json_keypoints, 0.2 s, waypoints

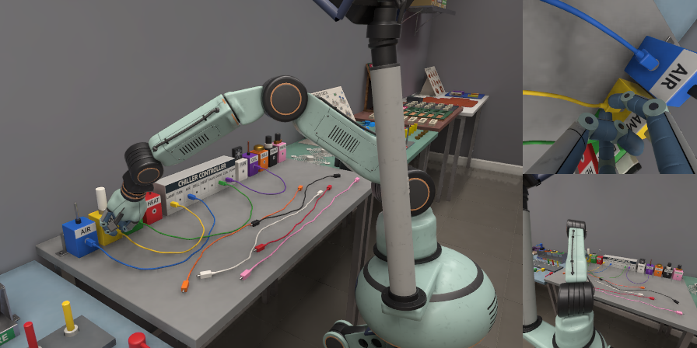R 570 402 864, 53 0 -85, 85 0 53, 18, tips 0 28 102, 12 0 142, -11 0 142. Base. Camera -253 933 1354, 53 -77 -34, -82 -57 1
{"arm": {"points": [505.6, 401.2, 965.6, 553.5, 401.6, 853.9, 585.9, 401.6, 874.3], "thumb": [0.0, 28.3, 101.6], "index": [11.7, -0.1, 142.4], "middle": [-11.5, -0.2, 142.0]}, "base": [0.0, 0.0, 0.000]}

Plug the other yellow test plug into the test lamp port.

{"arm": {"points": [505.7, 401.2, 965.3, 555.1, 401.6, 854.6, 584.6, 401.6, 873.3], "index": [-8.9, 0.3, 131.4], "middle": [9.1, 0.5, 131.4]}, "base": [0.1, 0.0, 0.000]}
